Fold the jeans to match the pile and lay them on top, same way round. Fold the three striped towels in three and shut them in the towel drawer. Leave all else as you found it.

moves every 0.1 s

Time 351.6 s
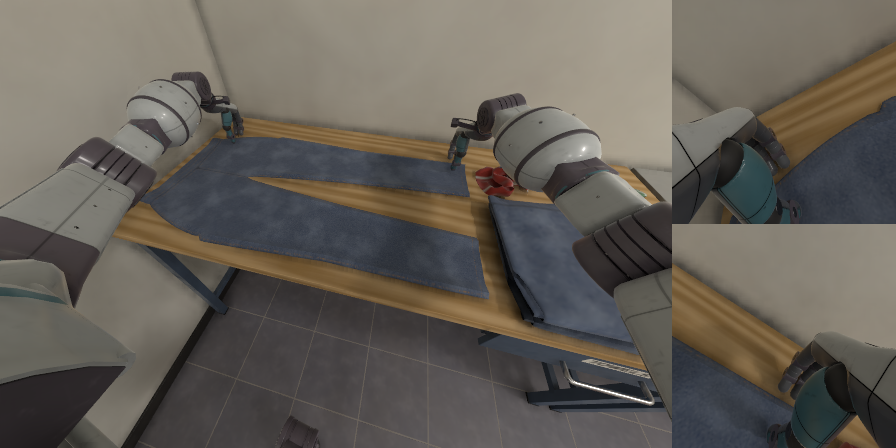C548 R609620432500600500525500597045t522525653i530590654m506591654e605562292 L392620479500600500492500400045t521475653i530410654m506409654e389567340 E525550

R500503500 L500503500
R500503500 L500503500
R500503500 L500504500
R500504500 L500504500
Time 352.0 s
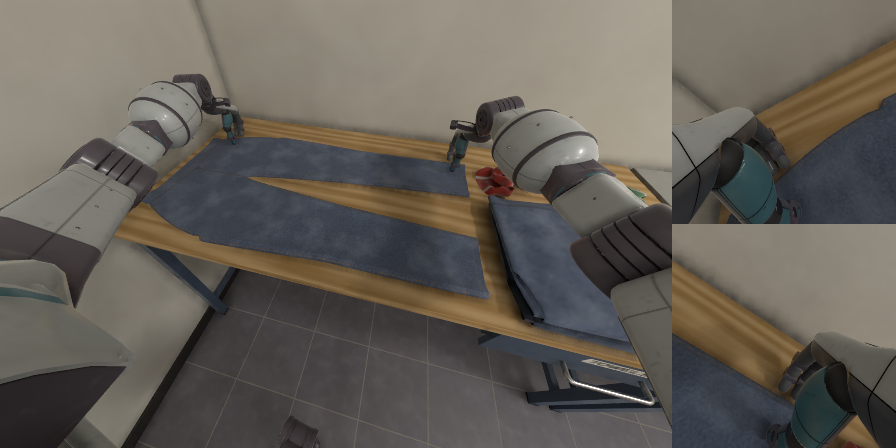C548 R608621433500600500525500597045t522525653i530590654m506591654e605562293 L392621480500600500492500400045t521475653i530410654m506409654e390567340 E525550

R500503500 L500503500
R500504500 L500503500
R500503500 L501504500
R500503500
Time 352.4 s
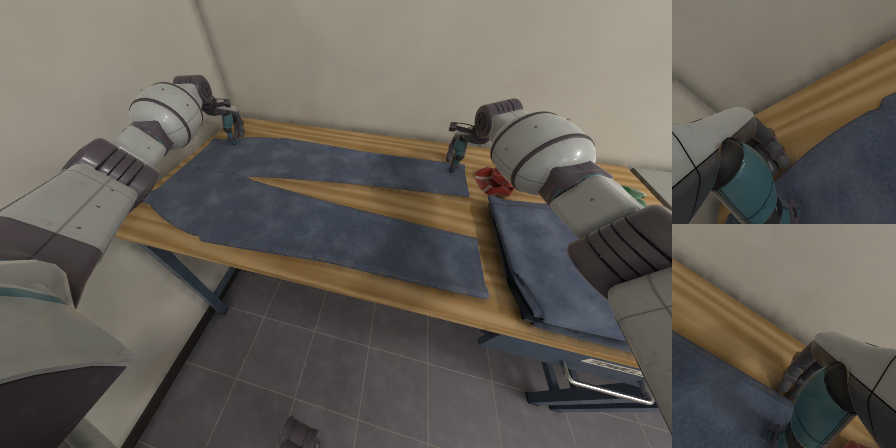C548 R608622433499600500525500597045t522525653i530590654m506591654e604563293 L392622480500600500492500400045t521475653i530410654m506409654e390568341 E525550

hold
Lt501500501
Rt500499501
hold
R500503501 Lt501501500
R501504501 L500505501t501501500
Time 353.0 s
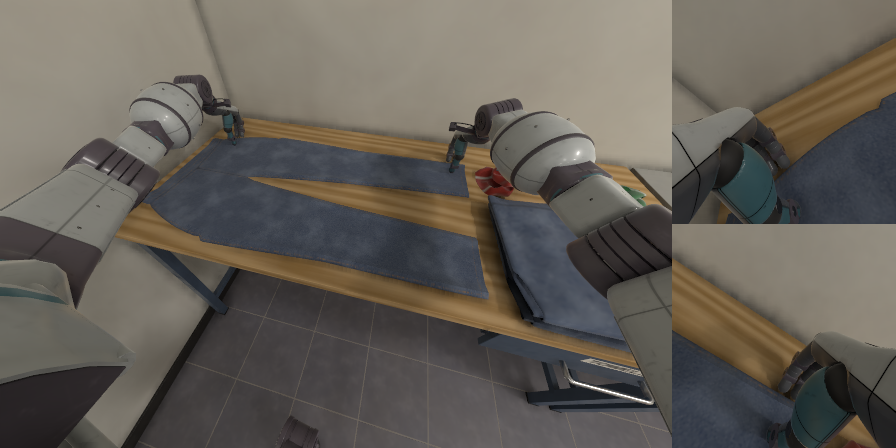C548 R608622433499600500525500597045t521526653i530590654m506591654e604563293 L392621480500600500492500400044t521474653i530410654m506409654e390568341 E525550

hold
R501505501t500499500
hold
R500505500 Lt501501500
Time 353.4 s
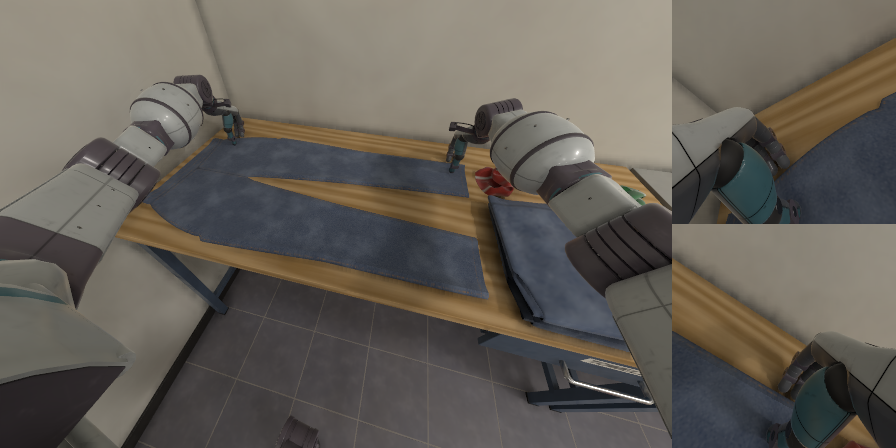C548 R609622433499600500525501597045t521525653i530590654m506591654e604563294 L392622480500600500492500400045t521474653i530410654m506409654e390568341 E525550

L500506500
hold
Rt500498500
Lt501502501
R501505501
Lt501503501
hold
Rt500502500i500497500m500497500 Lt500497500i500502500m500503500
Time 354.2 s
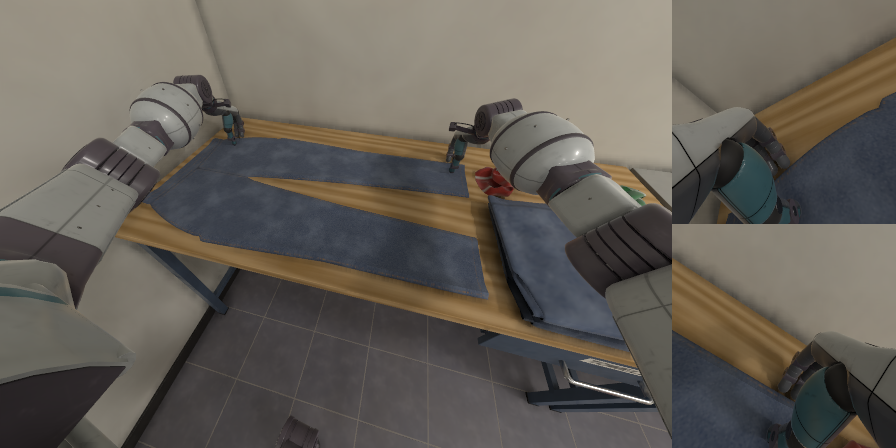C548 R608622433499600500525501597045t521525653i530590654m506591654e604563294 L392621480500600500492500400044t521474653i530410654m506409654e390568341 E525550

R500505499t500504500i500496500m500495500 L500506500t500495500i500504500m500505500
R500505498i500496500m500495500 L500506499
R500505498t500504500i500496500m500495500 L500506498t500495500i500504500m500505500
R500505499t500503500i500496500m500495500 L500506499t500495500i500504500m500505500
